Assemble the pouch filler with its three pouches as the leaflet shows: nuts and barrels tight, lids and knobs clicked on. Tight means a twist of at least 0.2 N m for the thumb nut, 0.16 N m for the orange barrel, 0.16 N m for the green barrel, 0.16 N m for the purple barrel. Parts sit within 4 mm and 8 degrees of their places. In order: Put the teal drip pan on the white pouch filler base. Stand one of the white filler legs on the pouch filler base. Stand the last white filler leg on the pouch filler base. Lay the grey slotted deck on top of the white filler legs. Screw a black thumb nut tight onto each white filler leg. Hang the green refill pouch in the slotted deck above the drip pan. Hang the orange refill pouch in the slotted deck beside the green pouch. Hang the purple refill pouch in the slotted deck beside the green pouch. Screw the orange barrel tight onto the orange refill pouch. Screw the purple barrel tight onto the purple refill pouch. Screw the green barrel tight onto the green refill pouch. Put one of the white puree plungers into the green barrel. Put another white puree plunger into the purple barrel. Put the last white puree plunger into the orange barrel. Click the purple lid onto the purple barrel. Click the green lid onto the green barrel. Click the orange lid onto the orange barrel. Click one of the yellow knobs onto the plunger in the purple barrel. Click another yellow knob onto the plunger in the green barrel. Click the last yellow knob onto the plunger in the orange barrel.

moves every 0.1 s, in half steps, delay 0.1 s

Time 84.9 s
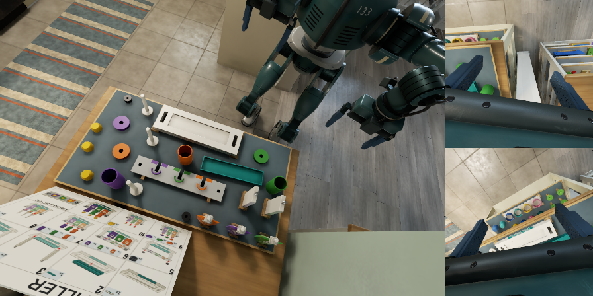C566 R544602384500600500583500444110e509558450 L610620320500600500583500444110e684577330

hold
B501499501
B503496502
B506492504
B510488507
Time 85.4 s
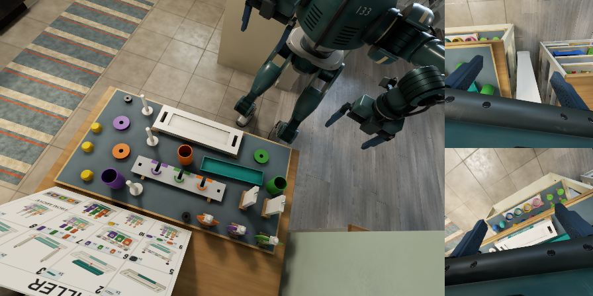C566 R543602383500600500583500444110e508558450 L609620319500600500583500444110e683577330

B513484509
B515480511
B518477513
B520474515
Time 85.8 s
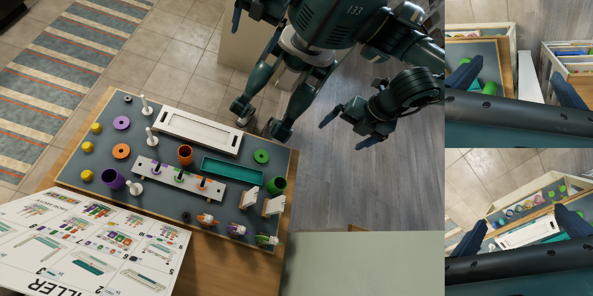C566 R535602380500600500585500447110e499558446 L603620318500600500585500447110e678577331

B522472516
B524470517
B526468518
B528466520
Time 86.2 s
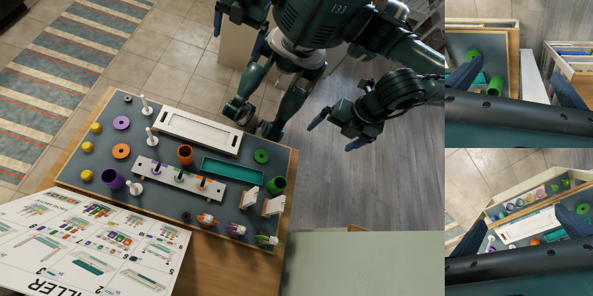C566 R524602375500600500587500451110e484558438 L595620316500600500587500451110e668577332

B529464521
B529463521
B529463520
B529464520
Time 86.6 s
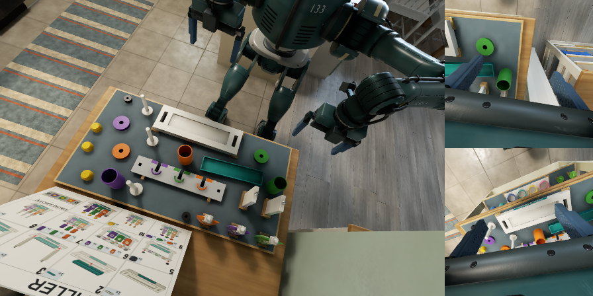C566 R506602365500600500590500457110e464558427 L581620311500600500590500457110e655577333

B529464521
B528465521
B527466519
B526468518
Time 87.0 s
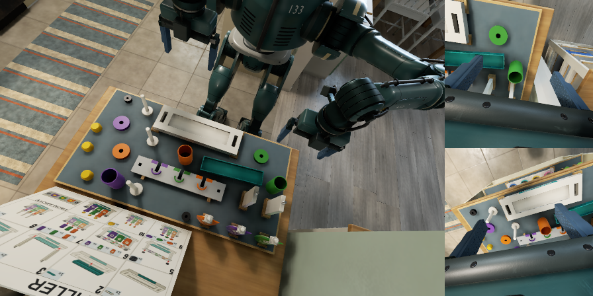C566 R491602355500600500593500463110e445558414 L570620307500600500593500463110e641577332

B524470517
B522473516
B520475514
B517478512
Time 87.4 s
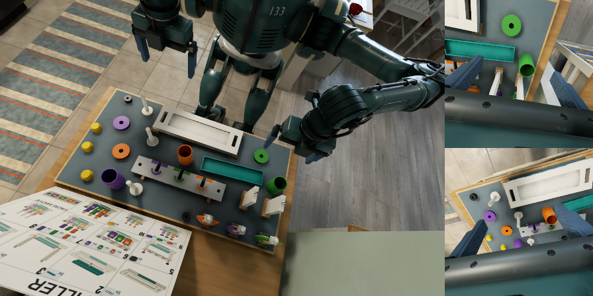C566 R479602347500600500595500468110e430558402 L560620302500600500595500468110e630577331

B514482510
B511486509
B509489507
B506493504
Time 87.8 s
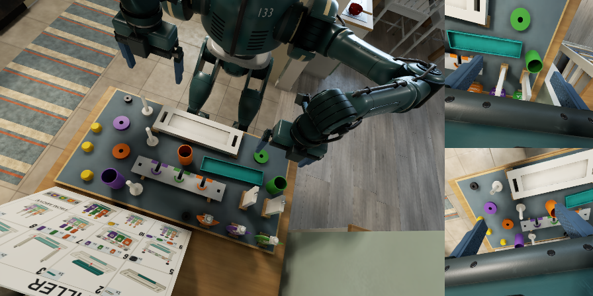C566 R473602341500600500596500471110e421558395 L555620299500600500596500471110e623577331

B502497501
hold
hold
hold
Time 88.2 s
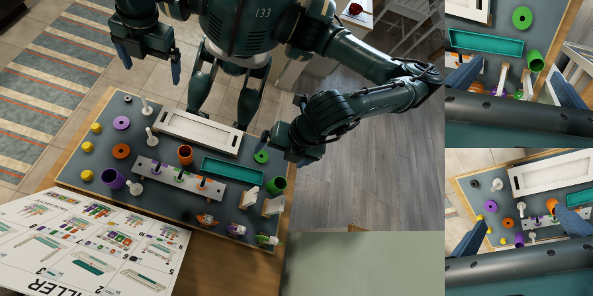C566 R472602341500600500596500471110e419558393 L554620299500600500596500471110e622577330

R491510505500498500460 L494502501501512498460
R479522514500496500460 L489504501504530498460
R460538525500492500460 L479508501507554498460
R445554535500488500460 L473510502509574495467
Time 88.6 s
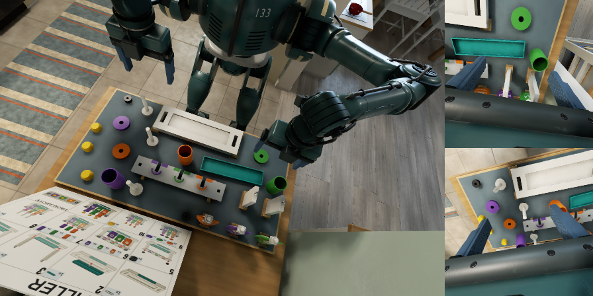C566 R469605343500600500596500473091e417560395 L552621299501600502590500456097e620577330

R431566543500486500460 L468512503509590492500e452500480
R423574547500484500466e451556573 L464512500507598491500e446498481
R424578549500484500500e457558578 L466514499504600488500e444502481
R428580548502484501500 L466518499503600487500e451504485
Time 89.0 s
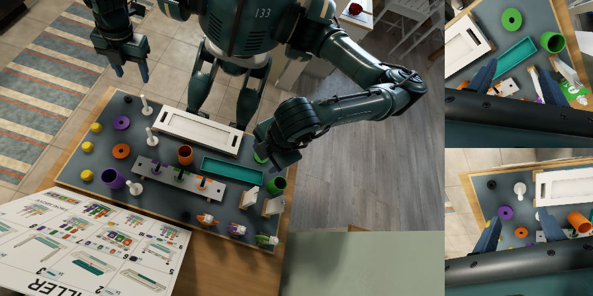C566 R453620352501600500599499485055e406571408 L545624299510599505540501408068e610578325

R438588541502486501500 L470534497501584488500e457510487
R450594532500490500500 L477554497502566491500e473520489
R466592521500492500500 L486574499501542496500
R479586514 L493582499498520499500
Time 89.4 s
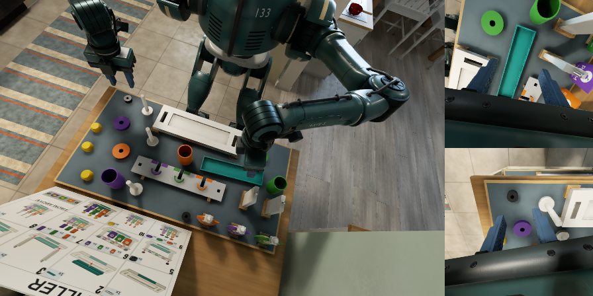C566 R440640361501600500600499494044e400584423 L539633298519598498482501402068e601580322

R489564507500498503500 L498568499
R493540502 L500544500
R496518502500500500500 L500522500
hold
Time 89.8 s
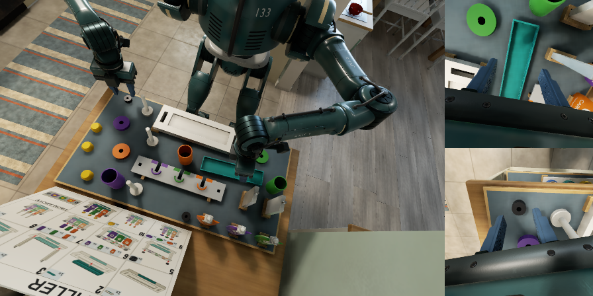C566 R438652362500600500600500497044e399589426 L539646298519598496477501403068e601587321

hold
hold
L500518500
L500540500
L500550500
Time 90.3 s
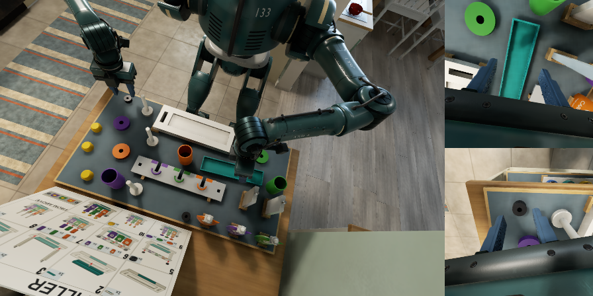C566 R438653362500600500600500496044e399590426 L539648298519598496478500403068e601588320

L500546500e494512498
L500536500e494512498
L500522500498500499460e500508500
L500512500500500500460
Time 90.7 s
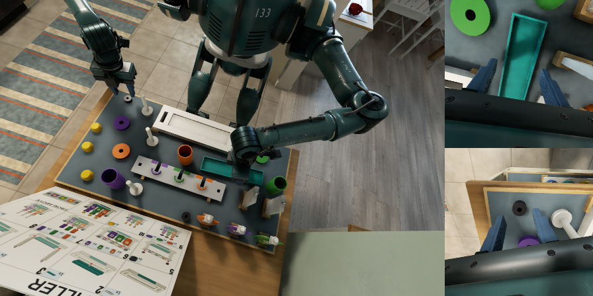C566 R438653362500600500600500496044e399590426 L539657298519598496478501403068e600592320

L500502500500500500460
L500498500500500500460
L500500500500500500460
L500500500500500500490
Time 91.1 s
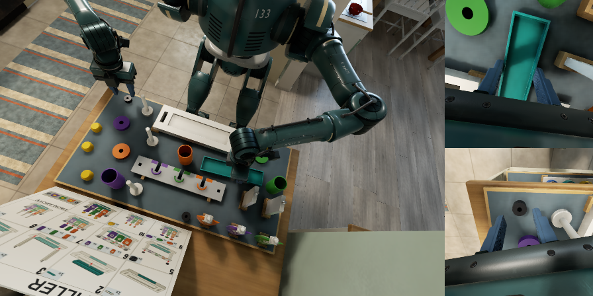C566 R438653362500600500600500496044e399590426 L539659298519598496478500403049e600593320

L500498500500500500490
L500488500500500500490
L499472502
L495444506
L490420513
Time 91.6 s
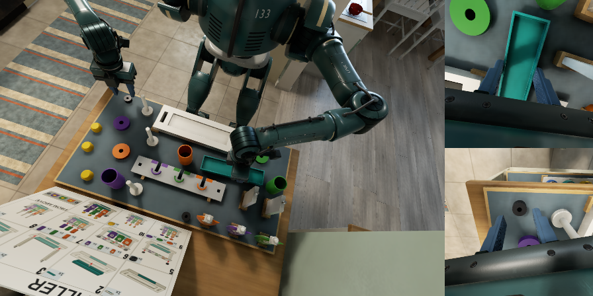C566 R438653362500600500600500496044e399590426 L538656299519598496478500403049e600592320

L476410527500502500500
L463416545500504500500
L447442565500504500500e459464501
L435476581500504500500e444472500
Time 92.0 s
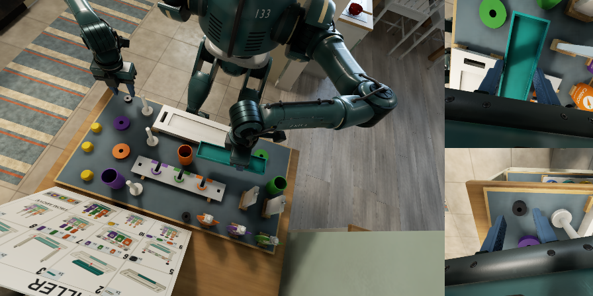C566 R438653362500600500600500496044e399590426 L535640303519598496477500403049e597584321

L430512587500506500500
L431538586
L438556576502504501500
L449562562502504501500
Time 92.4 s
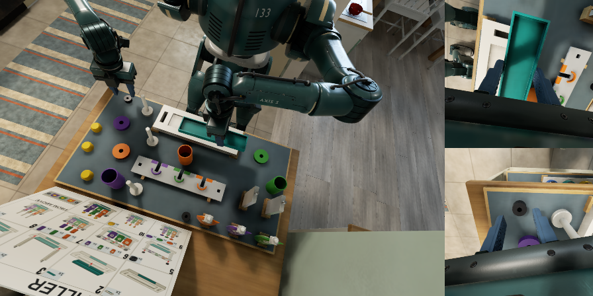C566 R438653362500600500600500496044e399590426 L520637321519598494473500404049e583582320

L464550543
L479532527500502500500
L490514513
hold
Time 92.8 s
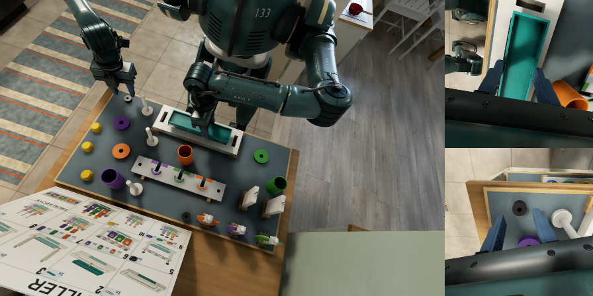C566 R438653362500600500600500496044e399590426 L510649333519598494471500404049e573587320

hold
L497506500502500501500
L496512502502500504500
L497514500
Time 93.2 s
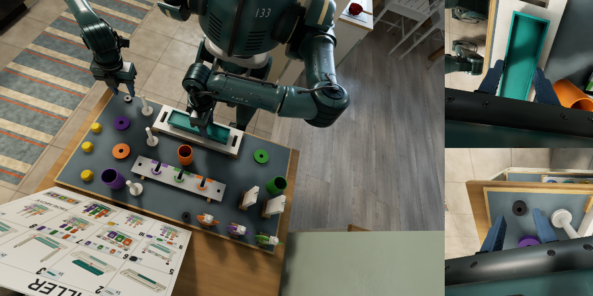C566 R438653362500600500600500496044e399590426 L509651334518598495471501404049e572588320

L500512500500500503500
L503508500
L505504496
L504504498500500497500
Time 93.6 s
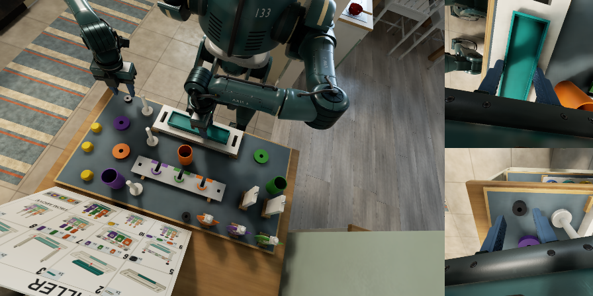C566 R438653362500600500600500496044e399590426 L509653334517598495471500404049e573590320

L502506501
L499506502498500496500
L497506500
hold
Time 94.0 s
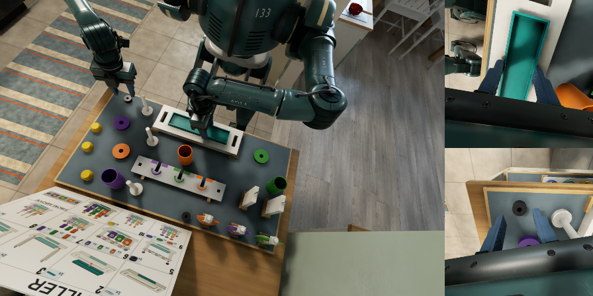C566 R438653362500600500600500496044e399590426 L510654334519598494471500404049e572590320

L500500500
hold
hold
L500500500500500500511
hold
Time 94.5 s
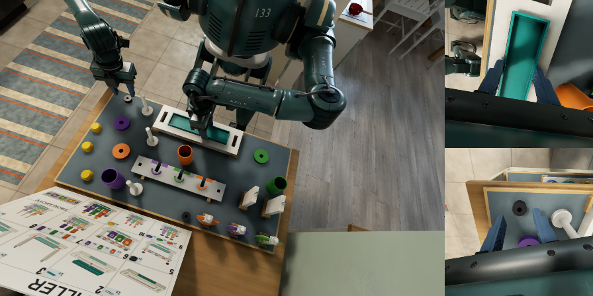C566 R438653362500600500600500496044e399590426 L509655334519598494471500404050e572590320

hold
hold
L500498500
L501492498500498500500
L506480492500494500500
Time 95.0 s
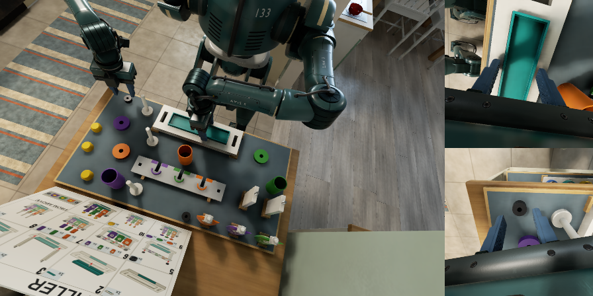C566 R438653362500600500600500496044e399590426 L510654334519598494471500404060e572590320

L517464478502484501500e527476498
L531450461500472503472
L547442443501460506500
L558440429501448506500
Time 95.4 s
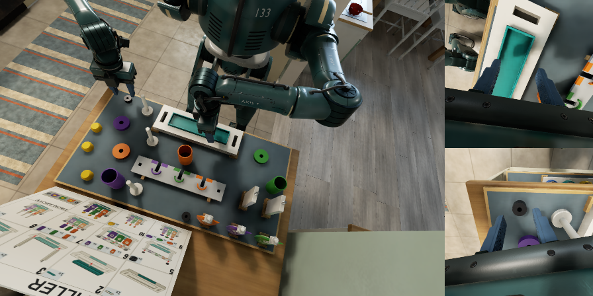C566 R438653362500600500600500496044e399590426 L515645327518598498487500401053e577586320

L564440418499440507500
L566442415498438509500
L568446413497438508500e567480512
L569450412498438506500e556480513
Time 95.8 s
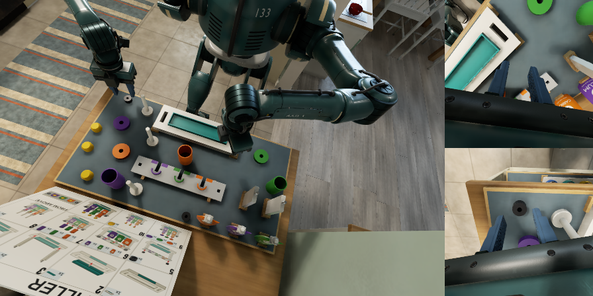C566 R438653362500600500600500496044e399590426 L529632309511599504532500405032e595582321

L567452410495436506500e546484513
L568454409495436506500e539486512
L571458408494436505500e530488511
L570466410494436505500e519492508
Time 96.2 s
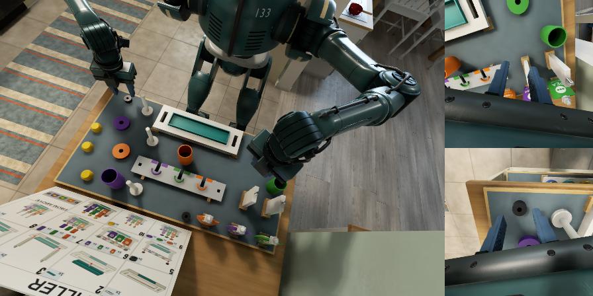C566 R438653362500600500600500496044e399590426 L545621289504600505574501432032e606578324

L561484418495444504500e511496506
L550502432493454502500
L533514455494470501500
L517518475497484500500
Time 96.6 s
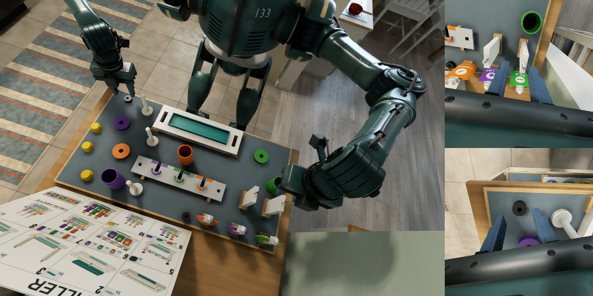C566 R438653362500600500600500496044e399590426 L557619272500600502594501466032e609577325

L507512488498492499500
hold
hold
hold
L499522502498502499500
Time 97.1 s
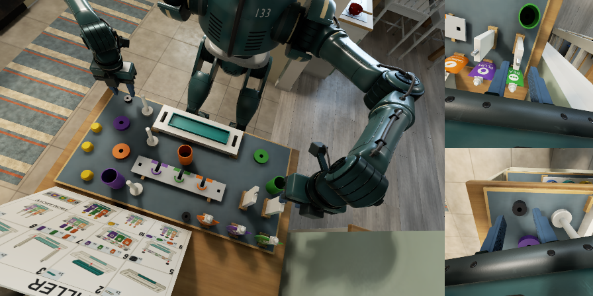C566 R438653362500600500600500496044e399590426 L559621270500600501596500471032e609578325

L497544500
L498556499500502500500
L500554500
L500542500
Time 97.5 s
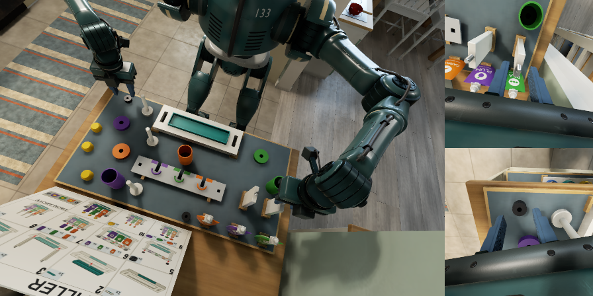C566 R438653362500600500600500496044e399590426 L559629270500600500595500470032e610582324

L500526500499500502468
L500512500
L500502500500500500500
L500500500
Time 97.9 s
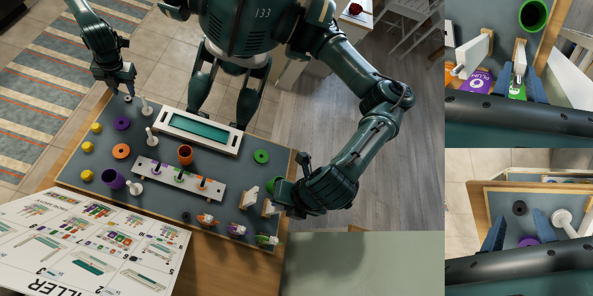C566 R438653362500600500600500496044e399590426 L559636270500600500595500470019e612585324

hold
hold
L500498500
L500490500
L500478500
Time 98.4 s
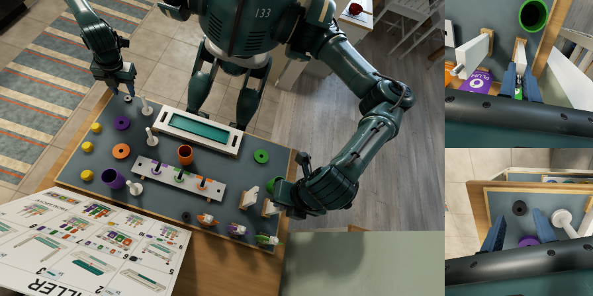C566 R438653362500600500600500496044e399590426 L559635270500600500595500470011e611585324

L500458500
L499440502e492468504
L499422507
L499414517
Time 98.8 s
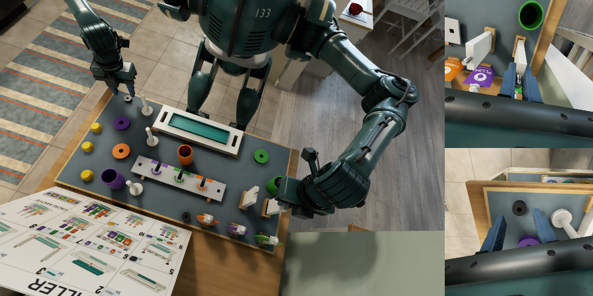C566 R438653362500600500600500496044e399590426 L559629270500600500595500470011e610581324

L497426543
L494446569
L488476594e541482522
L480500611
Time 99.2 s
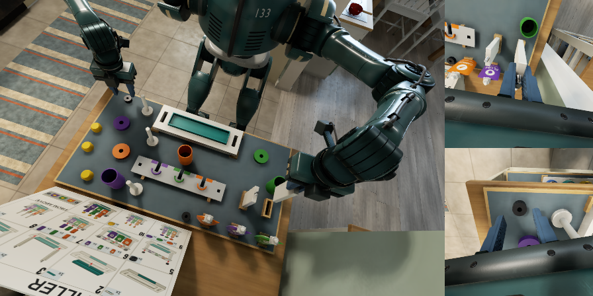C566 R438653362500600500600500496044e399590426 L558611279500600499595500470011e613575327

L470522614
L458534609
L446544605
L437548598
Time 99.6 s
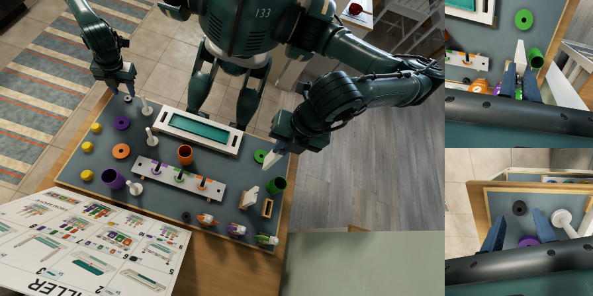C566 R438653362500600500600500496044e399590426 L551614303500600499595499470011e620574330

L434546585e462496483
L438540571
L454530550
L469520529
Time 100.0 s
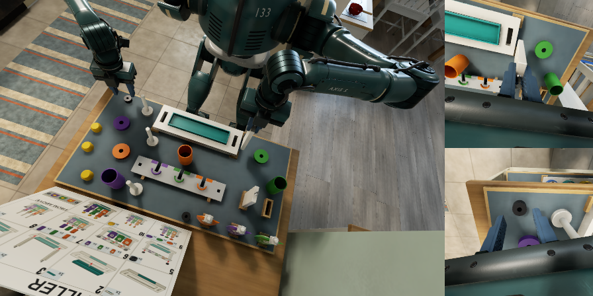C566 R438653362500600500600500496044e399590426 L538624322501600500595499470011e612574327

L485510513
hold
hold
hold
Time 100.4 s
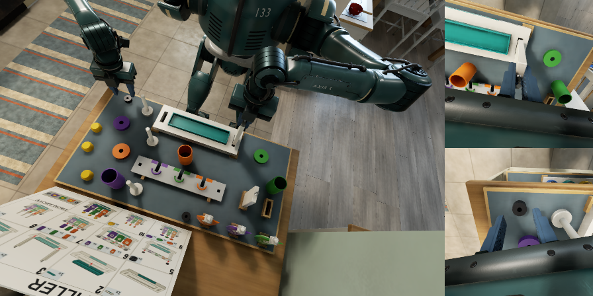C566 R438653362500600500600500496044e399590426 L533626326500600500595500470011e609574326

L500502500
L499506502
L499510502
L500512500
L500512500
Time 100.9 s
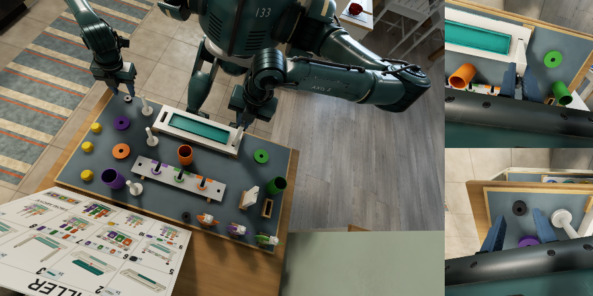C566 R438653362500600500600500496044e399590426 L533628326500600500595500470011e609575325

L500510500
L500510500
L500510500
L500510500
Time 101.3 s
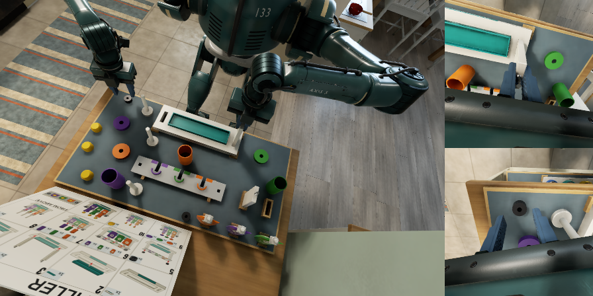C566 R438653362500600500600500496044e399590426 L533630326500600500595500470011e609576325

L500510500
L500510500
L500512500
L500512500
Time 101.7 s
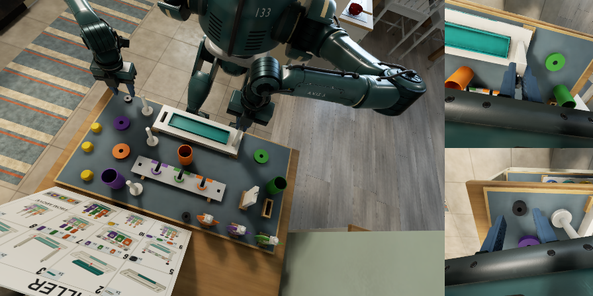C566 R438653362500600500600500496044e399590426 L533632326500600500595500470011e609577325

L500508500
L500500500
hold
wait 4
L500500500500500500513
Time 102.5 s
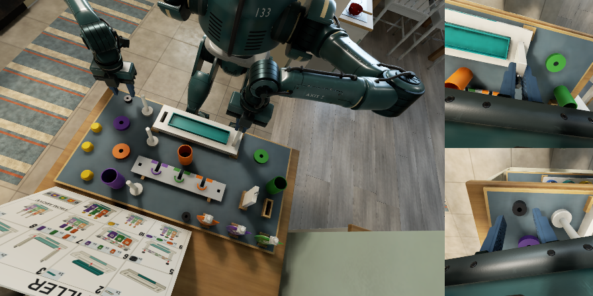C566 R438653362500600500600500496044e399590426 L533634326500600500595500470011e609578324

hold
hold
hold
hold
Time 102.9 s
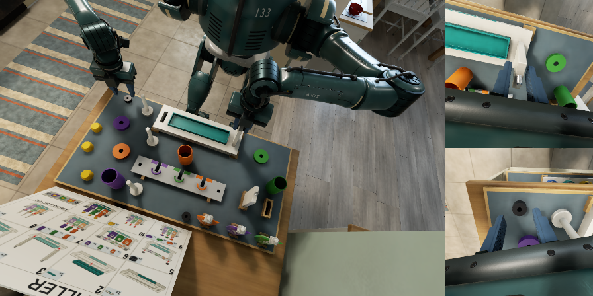C566 R438653362500600500600500496044e399590426 L533634326500600500595500470024e609578324

L500494500
L500484500
L501466498
L502448494
L504444472
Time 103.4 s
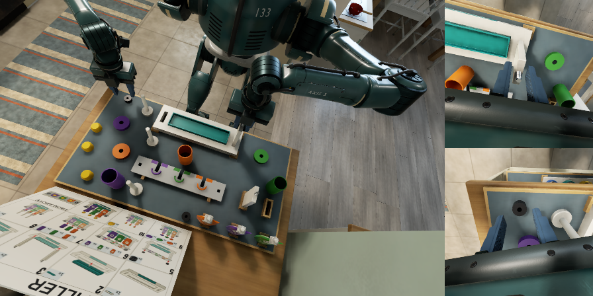C566 R438653362500600500600500496044e399590426 L533630326500600500595500470024e609576325

L508448448500500500508
L510460419
L514474394
L516490378e482502494
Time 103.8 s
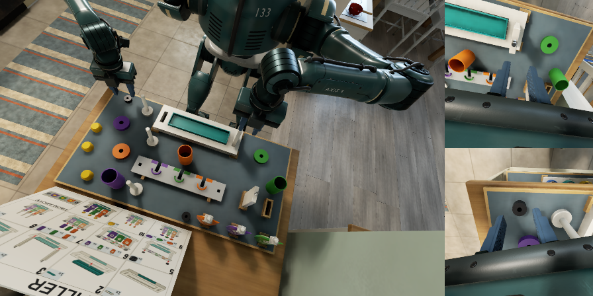C566 R438653362500600500600500496044e399590426 L535619315500600500595500470032e609574326

L517500374e476504492
L515508383e470510489
L515518395e464514487
L511518420
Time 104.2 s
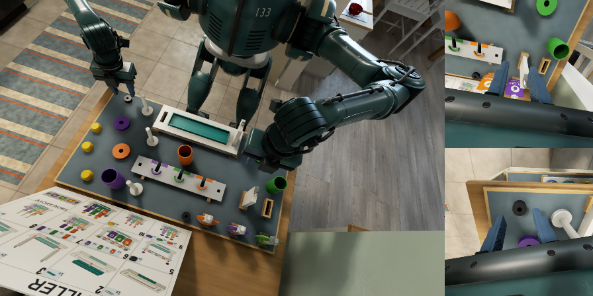C566 R438653362500600500600500496044e399590426 L539618289500600501595501470032e604575324

L505516451
L502510474
hold
hold
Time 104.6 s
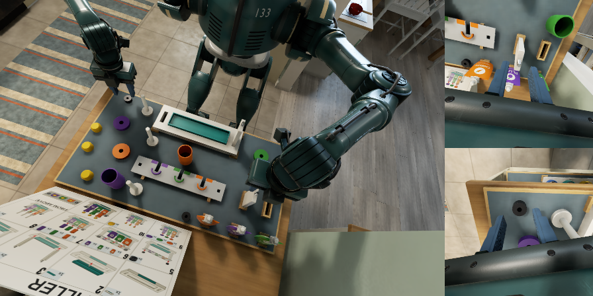C566 R438653362500600500600500496044e399590426 L540621276500600500595500470032e599577322

L500524500
L500546497
L500556497498500499500
L500554500
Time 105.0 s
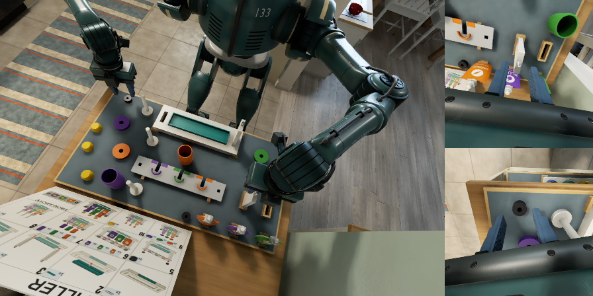C566 R438653362500600500600500496044e399590426 L540626276500600500595500470032e600580322

L500542500
L500528500500500500468
L500512500
hold
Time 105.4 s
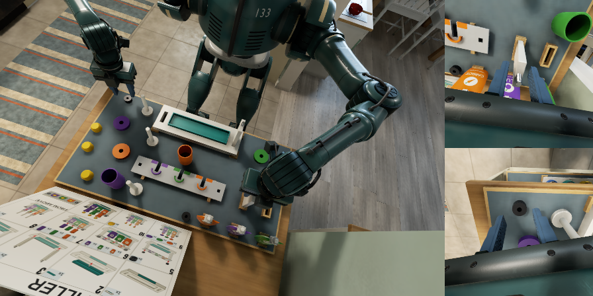C566 R438653362500600500600500496044e399590426 L540635276500600499595499470031e601584321

hold
hold
hold
L500498500
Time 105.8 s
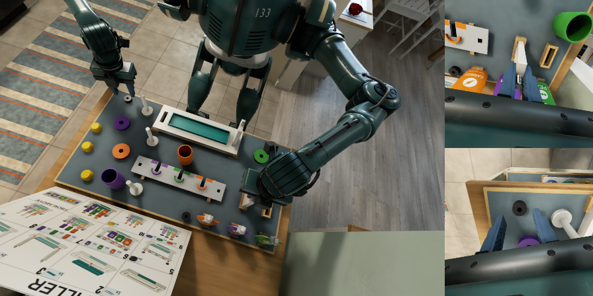C566 R438653362500600500600500496044e399590426 L541636276500600499595499470011e601584321

L500490500
L500480500e500486503
L495464504e496476505
L489452511
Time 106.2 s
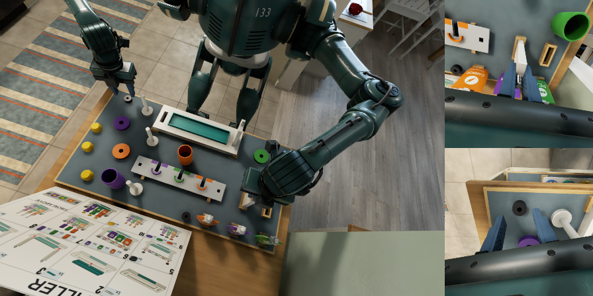C566 R438653362500600500600500496044e399589426 L541634276500600499595500470011e601583321

L472448529
L454450546
L437456565
L424462578e464472505
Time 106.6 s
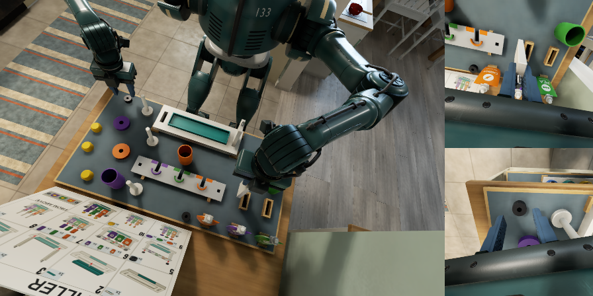C566 R438653362500600500600500496044e399590426 L533622283501600499595499470011e598578322

L417466585502500501500e457470507
L415466586
L418468586
L418472586
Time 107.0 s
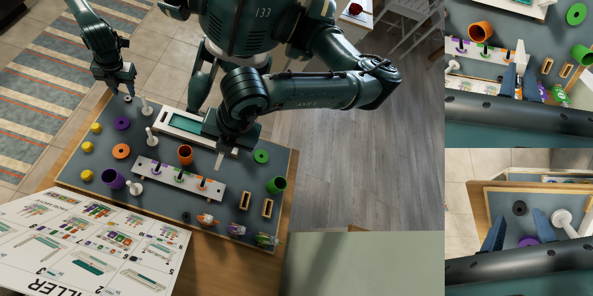C566 R438653362500600500600500496044e399590426 L514614302500600500595500470011e587572323

L415480586e432478516
L415490586502500501500e427480519
L417506587e426490521
L417520585e424500522
